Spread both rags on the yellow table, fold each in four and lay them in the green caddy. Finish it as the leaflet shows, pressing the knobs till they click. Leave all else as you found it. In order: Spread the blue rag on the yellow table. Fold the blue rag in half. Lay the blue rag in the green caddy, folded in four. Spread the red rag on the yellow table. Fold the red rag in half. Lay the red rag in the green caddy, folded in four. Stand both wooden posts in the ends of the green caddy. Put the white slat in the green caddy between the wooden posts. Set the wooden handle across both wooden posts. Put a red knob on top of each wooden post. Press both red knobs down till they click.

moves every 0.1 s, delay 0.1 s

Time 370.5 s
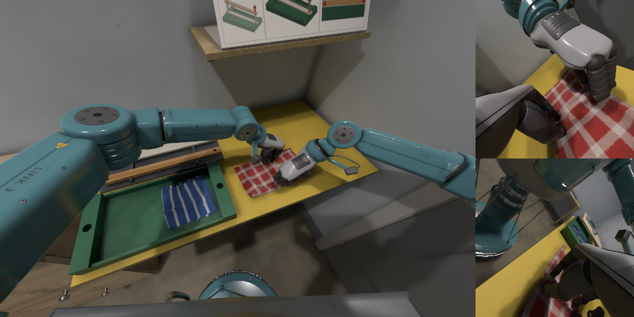C552 R538615318491598519409499458004t515532625i516559626m506543575e617560277 L529615339501600500409501459005t515469625i516441626m506456574e443549301 E498552

Rt500506500i500497499 Lt500493499i501509498
Rt500506500 Lt500493500i501509498
Rt500504500i500499499 Lt501496499i501506498
Rt501506498i502489497m500500499 Lt502492497i502509497m500500499
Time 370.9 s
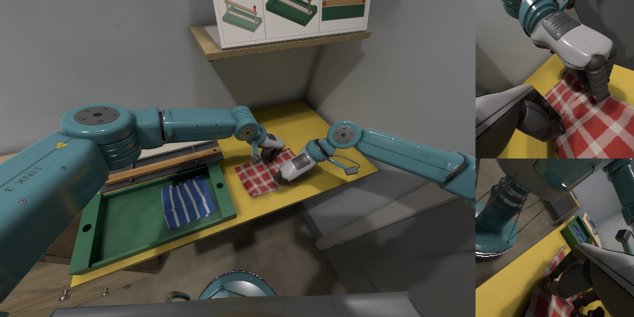C552 R538615318491598519409499458000t515536625i516556627m506543575e617560277 L529615339500600500409500459000t514466625i516446626m506456574e443549301 E498552

Rt502510496i503485495m501500497 Lt502487495i502513495m500500497
Rt502513495i503483494 L499503501t502487496i502514495
Rm500500497 Lm500500497
Rm500500497 Lm500500497
